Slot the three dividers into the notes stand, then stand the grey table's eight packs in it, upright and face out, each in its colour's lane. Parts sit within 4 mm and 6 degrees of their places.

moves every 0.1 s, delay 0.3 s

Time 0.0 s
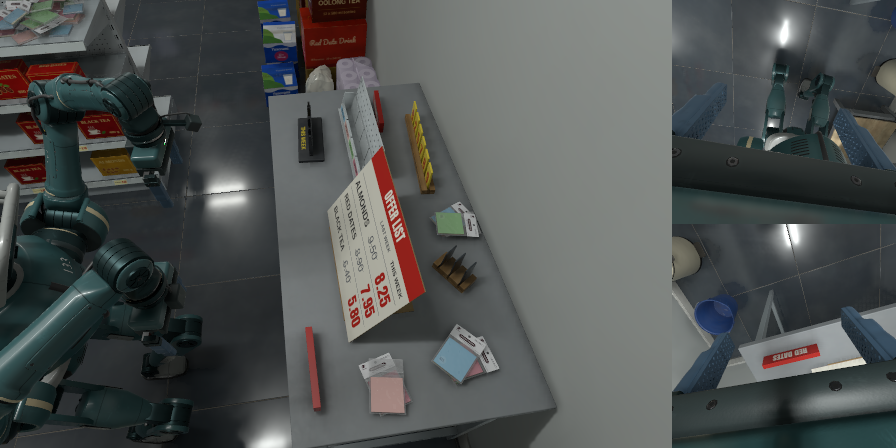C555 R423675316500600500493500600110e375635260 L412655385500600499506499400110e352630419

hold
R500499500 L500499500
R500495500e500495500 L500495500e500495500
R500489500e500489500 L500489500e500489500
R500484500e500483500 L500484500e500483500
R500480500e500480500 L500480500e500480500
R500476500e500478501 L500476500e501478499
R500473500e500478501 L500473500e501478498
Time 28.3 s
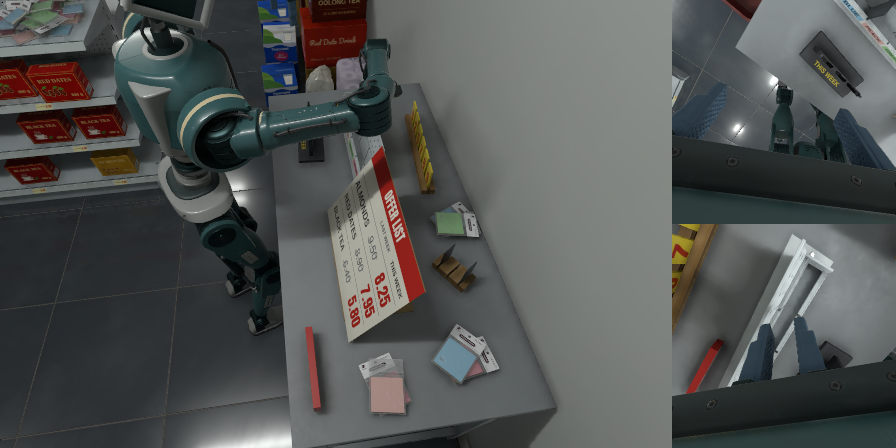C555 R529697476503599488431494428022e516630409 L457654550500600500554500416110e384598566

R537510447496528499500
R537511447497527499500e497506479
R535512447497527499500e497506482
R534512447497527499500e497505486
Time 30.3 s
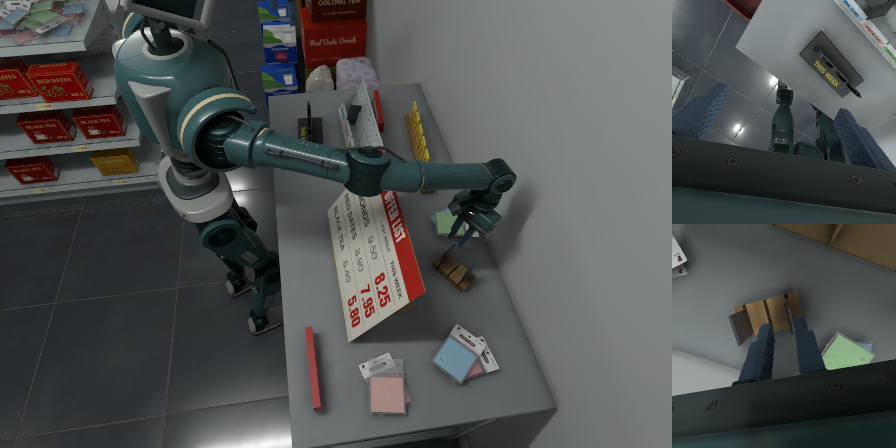C555 R576712383480597484437500577022e513644382 L457654550500600500554500416110e384598566

R499507501
R497513501
R496519500499499501500
R497522499
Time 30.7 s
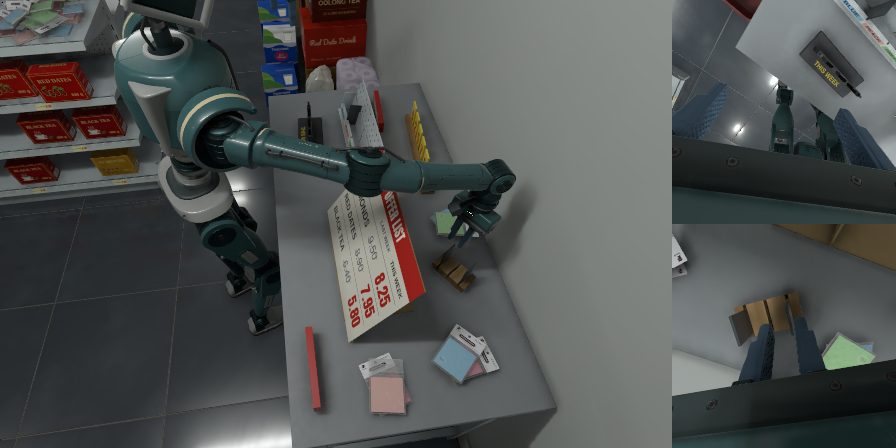C555 R575712383480597484436500577022e513644382 L457654550500600500554500416110e384598566

R498522501
R499521500
R500520500
R500516500
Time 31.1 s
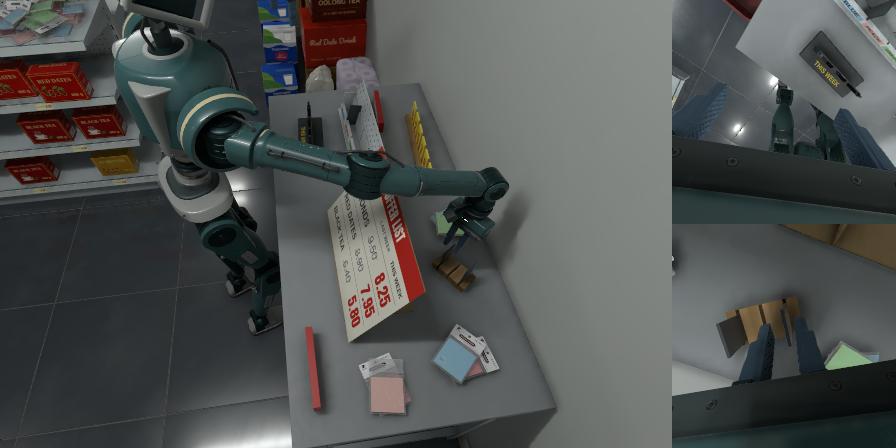C555 R574720383480596483436500577022e513647383 L457654550500600500554500416110e384598566

R500510500
R500504500
hold
hold
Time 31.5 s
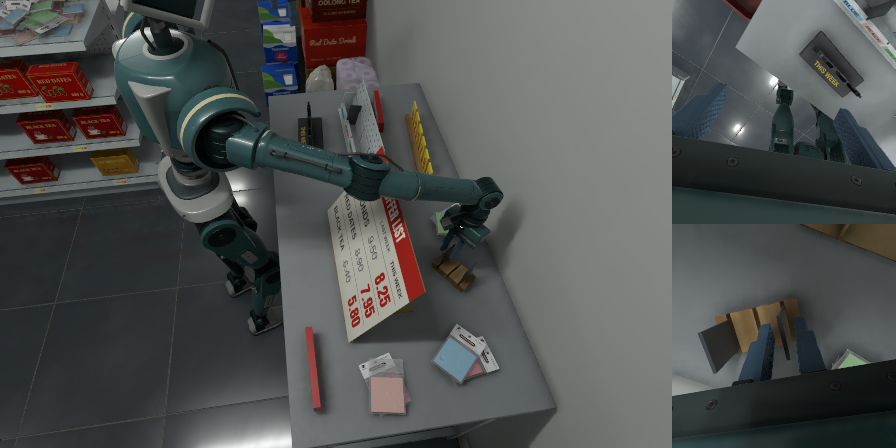C555 R574728383480596483436500577022e514652386 L458654550500600500554500416110e384598566

R500500500500500500478
hold
hold
hold
hold
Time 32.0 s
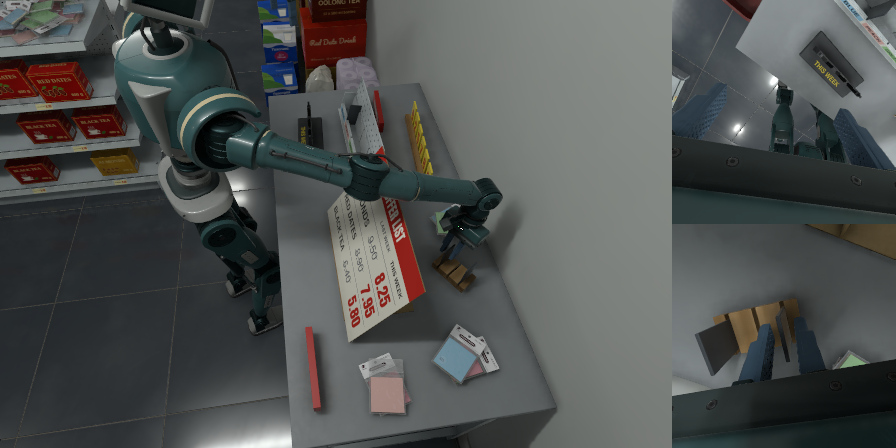C555 R574728383480596483436500577018e514653386 L457654550500600500554500416110e384598566

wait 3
R500497500
R500493500
R500486500
R500478500
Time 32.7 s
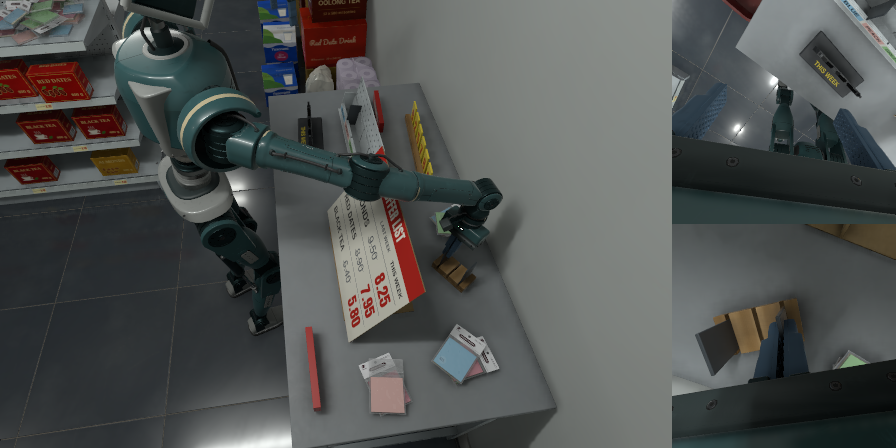C555 R574728383480596483436500577003e514653386 L457654550500600500554500416110e384598566

R500468501500499500500
R499461505500497500500
R498460513499492499500
R496463522498486499500
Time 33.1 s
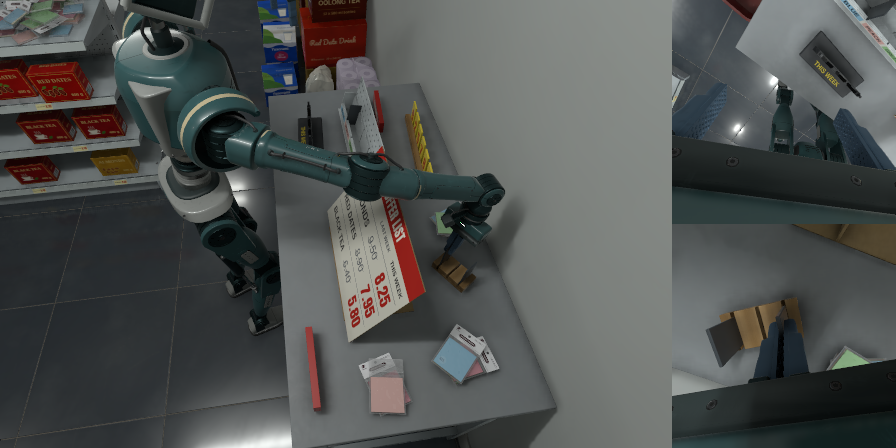C555 R574723383480596483436500577003e513649383 L458654550500600500554500416110e384598566

R492467535496477499500e496475495
R488471544495471499500e497479498
R484476548495469498500e498482500
R480479548496469498500
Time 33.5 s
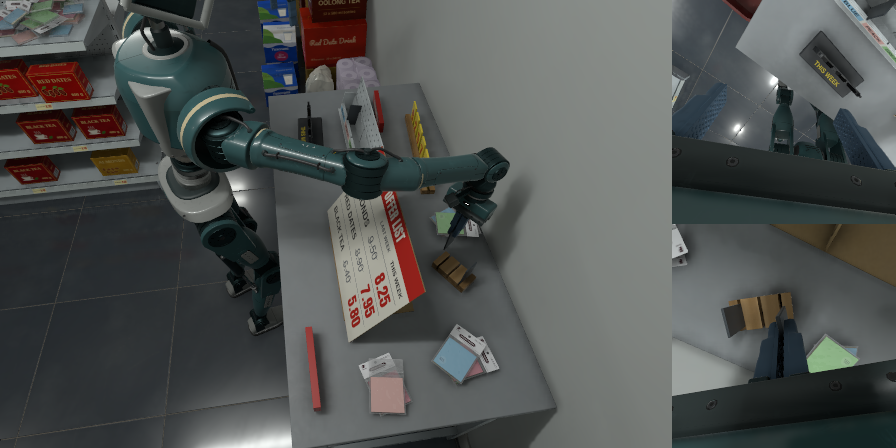C555 R573707388483596480427502569003e512640378 L457654550500600500554500416110e384598566

R474481549496469498500
R470481550496469499500
R468484548496470499500
R467487546496472499500
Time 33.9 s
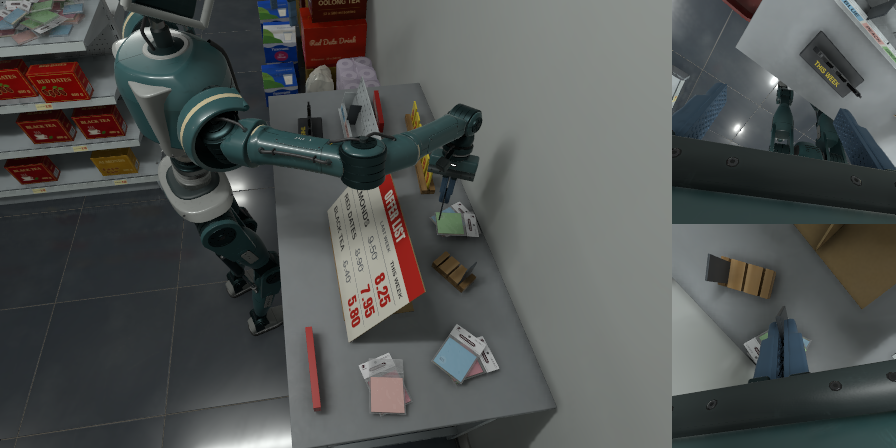C555 R568697405496595469407508537003e511632378 L457654550500600500554500416110e384598566

R466489546496472498500e503487517
R464490547496471498500
R464492546496472499500
R465495546496473499500
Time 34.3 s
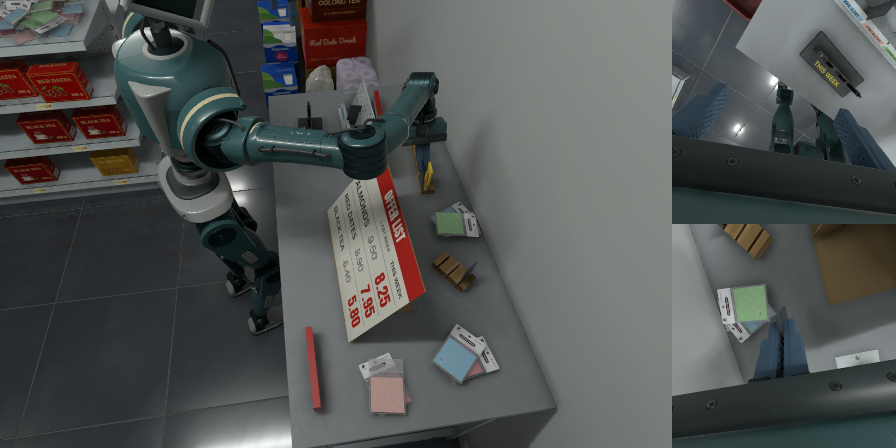C555 R556690425513593465401511493003e511628381 L457654550500600500554500416110e384598566

R466499547496473499500
R465502549496471498500e503491538
R465505549496471498500e502493540
R467508548496471498500e500495542
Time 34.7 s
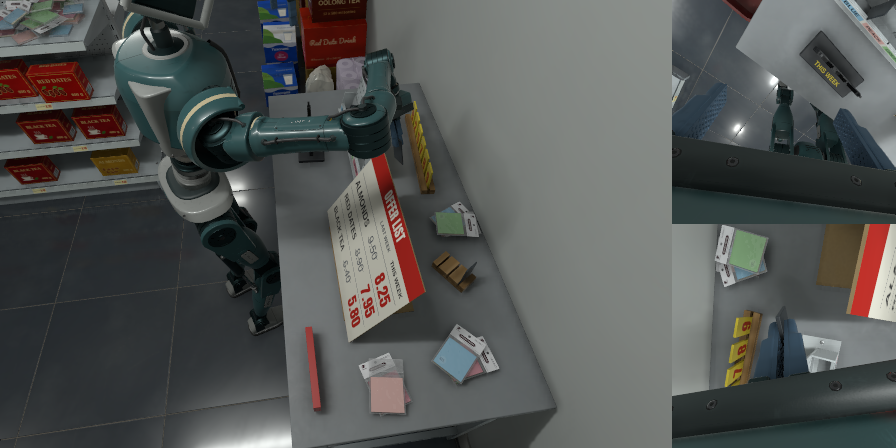C555 R539686447531590469415512449003e513623391 L457654550500600500554500416110e384598566

R470513551496470499500e499500545
R473517552496470499500e497504546
R478520549496472498500e496507542
R483521544497474498500e495509536
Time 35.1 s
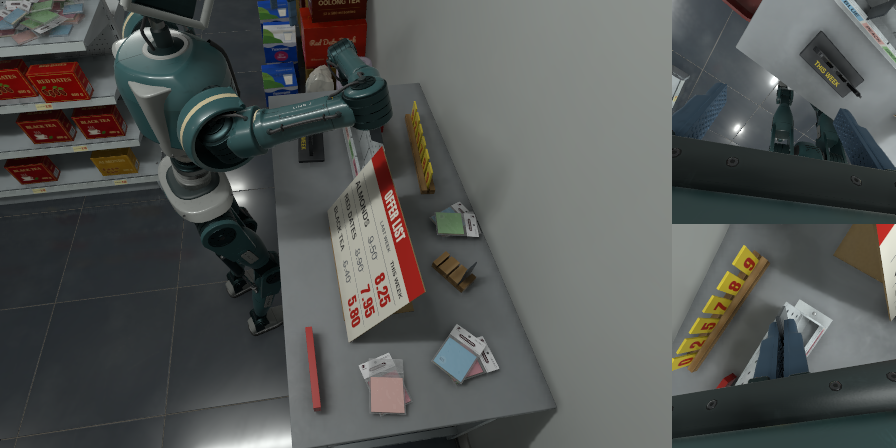C555 R525688468545587480444510418003e514620407 L457653550500600500554500416110e384598566

R488522540497476499500
R492523535498479499500
R495521529498483499500
R498516524499486499500
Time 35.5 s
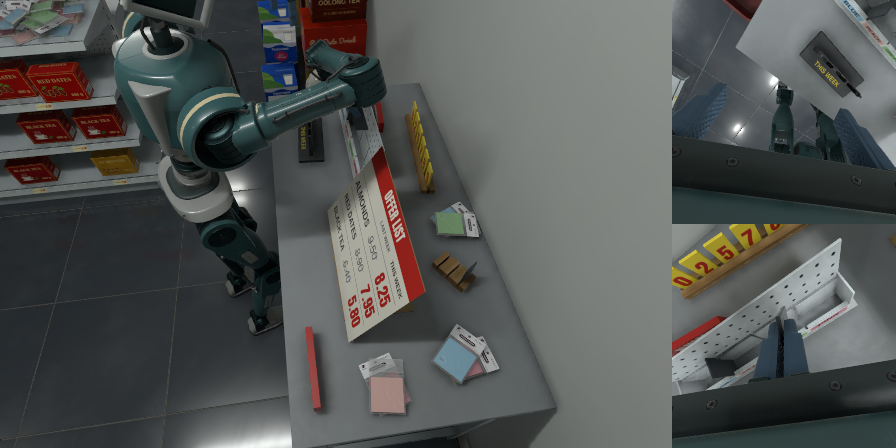C555 R515695488553585494481505402003e512623425 L457654551500600500554500416110e384598566

R499511517499490499500
R499508511499493500500
R499505505
hold
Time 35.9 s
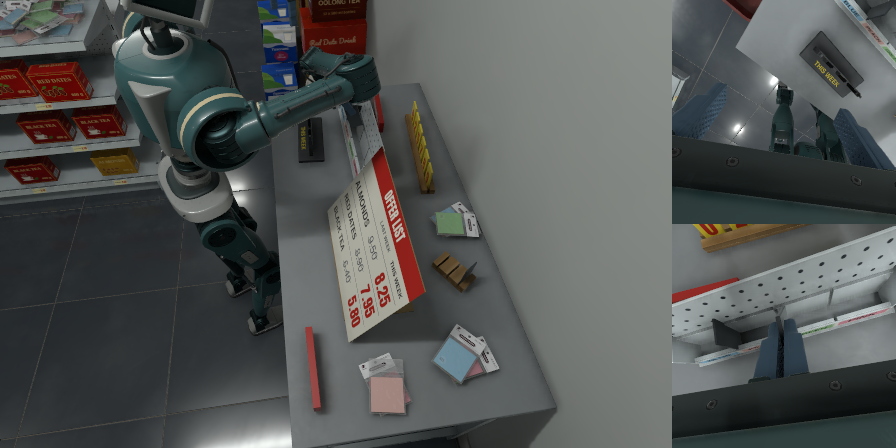C555 R512703500554584504505502400003e510628435 L457654550500600500554500416110e384598566

hold
hold
hold
R503500500500500503500
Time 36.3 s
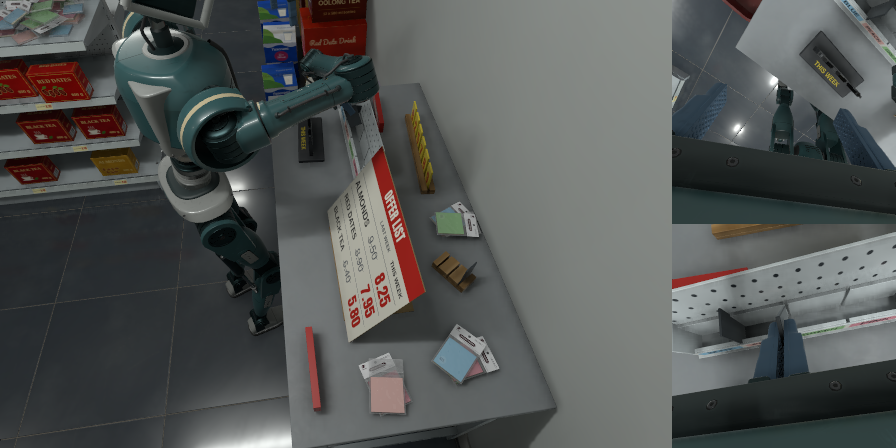C555 R512706504553584508514501401003e510629436 L457654550500600500554500416110e384598566

R506501501499500507500
R510502501498500513500
R512502502498500518500
R514502502498500521500
R515502503498500522500
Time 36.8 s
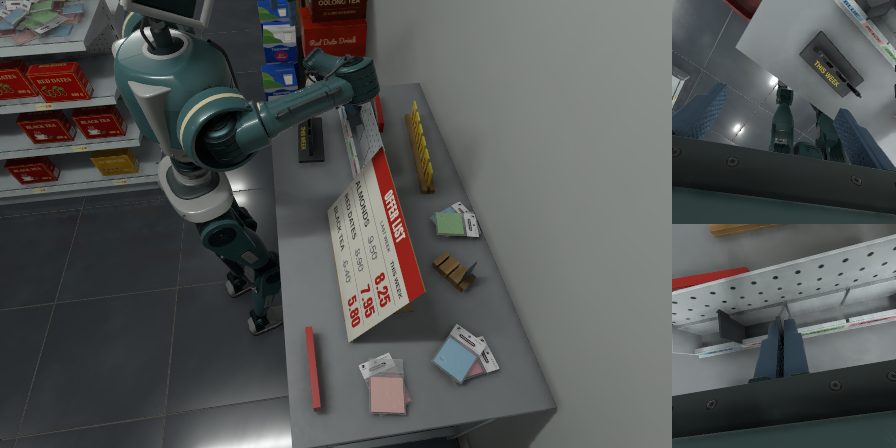C555 R513706504550586507514501401003e510630435 L457654550500600500554500416110e384598566

R514502503498500520500
R512501502498500517500
R507503501499500511500
R503504500499500505500
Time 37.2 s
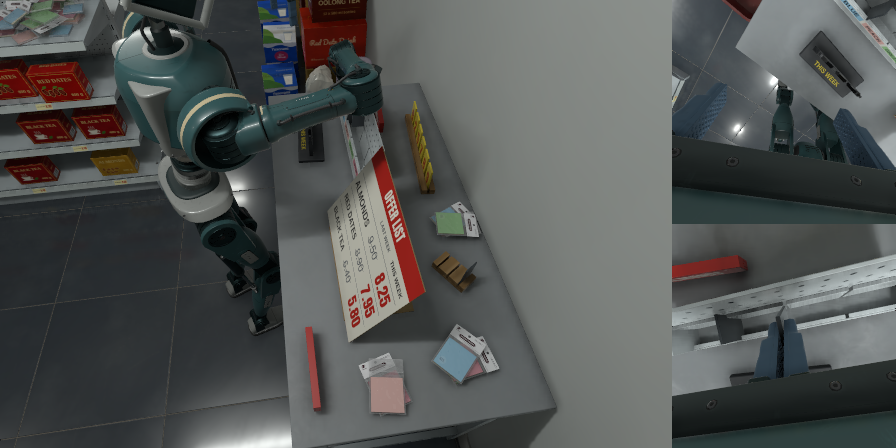C555 R519707505523597504513501401003e513634430 L457654550500600500554500416110e384598566

R500506500
R500507500
R499508500500500500500
R498508500
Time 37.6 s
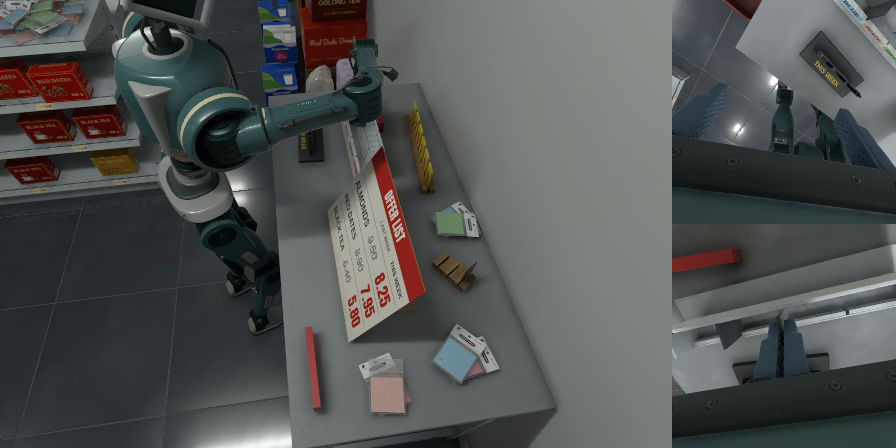C555 R522709505506600502513501401003e513638431 L458654550500600500554500416110e384598566

R498507500
R498505501
R499502501
hold
